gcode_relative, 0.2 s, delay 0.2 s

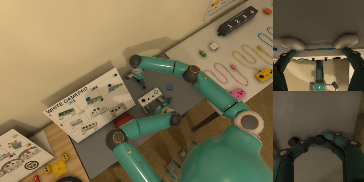R 673 -97 19, 1 0 -100, 99 -14 1, 23, tips 0 -20 145, 12 20 147, -12 20 147. L 483 -62 26, 68 -12 -73, 24 97 6, 126, tips 0 62 145, 12 -104 128, -12 -58 146. Base. Camera 269 168 995, 34 -19 -92, -66 -74 -9

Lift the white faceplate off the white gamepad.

T1 G91 G1 X0.2 Y-0.4 Z4.7 A0.0 B0.0 C0.0 S68.1
T1 M100 (thumb) 0.0 -1.5 0.2
T1 M100 (index) 0.0 1.5 0.2
T1 M100 (middle) 0.0 1.5 0.2
T2 G91 G1 X0.0 Y0.0 Z0.0 A0.0 B0.0 C0.0 S124.5
